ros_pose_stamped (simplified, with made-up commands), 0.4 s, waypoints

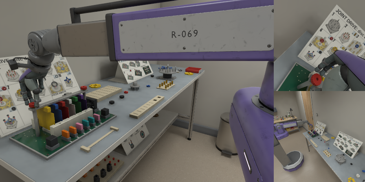R 753 -110 143, -5 1 -100, 95 -32 -5, 34, tips 15 23 122, 24 71 123, 7 72 123, -8 31 78, -18 32 70. Base. Camera 229 359 394, 29 -90 -32, -95 -31 2
pose: {position: {x: 0.7526, y: -0.1103, z: 0.1429}, orientation: {x: -0.813, y: -0.582, z: 0.017, w: 0.017}}
gripper: {position: 0.0335}
thumb: {thumb_x: 0.0148, thumb_y: 0.0230, thumb_z: 0.1217}
index: {index_x: 0.0242, index_y: 0.0714, index_z: 0.1232}
middle: {middle_x: 0.0065, middle_y: 0.0717, middle_z: 0.1228}
ring: {ring_x: -0.0085, ring_y: 0.0313, ring_z: 0.0779}
little: {little_x: -0.0181, little_y: 0.0316, little_z: 0.0697}
base: {forward: 0.0000, left: 0.0000, turn_left: 0.000}

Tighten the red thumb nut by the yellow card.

pose: {position: {x: 0.7531, y: -0.1119, z: 0.1429}, orientation: {x: -0.492, y: -0.870, z: 0.012, w: 0.006}}
gripper: {position: 0.0334}
thumb: {thumb_x: 0.0139, thumb_y: 0.0224, thumb_z: 0.1219}
index: {index_x: 0.0242, index_y: 0.0715, index_z: 0.1232}
middle: {middle_x: 0.0065, middle_y: 0.0711, middle_z: 0.1229}
ring: {ring_x: -0.0086, ring_y: 0.0317, ring_z: 0.0773}
little: {little_x: -0.0181, little_y: 0.0323, little_z: 0.0708}
base: {forward: 0.0000, left: 0.0003, turn_left: 0.000}
